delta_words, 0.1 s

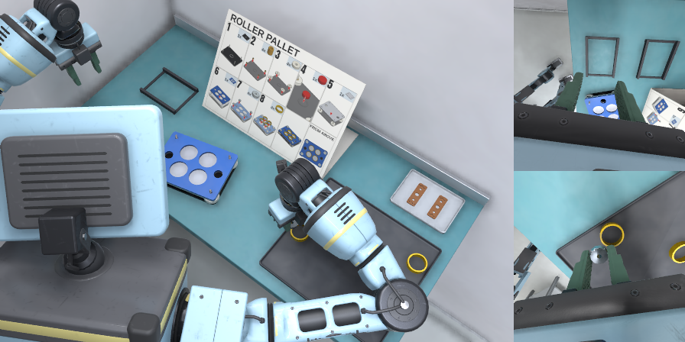R 66 1135 507, -1 100 0, 84 1 53, 24. L -435 979 840, 0 100 1, 75 0 67, 48. Base. Camera 1231, -2 87 50, 100 2 0

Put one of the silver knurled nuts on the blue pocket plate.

R left 37 up 1 away 35 ccw 8 close 24 L right 0
